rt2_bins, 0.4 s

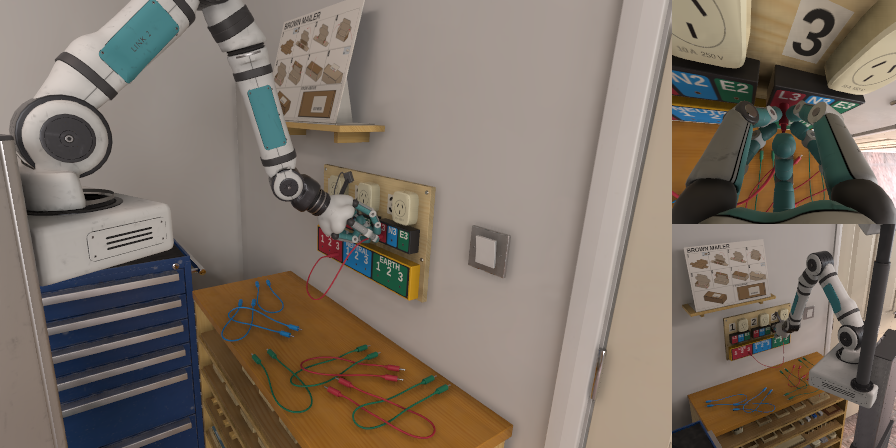R 617 -233 301, 67 -48 -56, -74 -50 -45, 21, tips 0 -18 147, 17 -6 147, 9 13 147, 12 -17 94, -16 -5 147. Camera -250 -697 593, 81 53 -26, 55 -84 2

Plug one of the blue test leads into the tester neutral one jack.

0 115 133 140 130 129 128 222 128 128 128 128 128 128 128 128 128 128 128 128 128 128 128
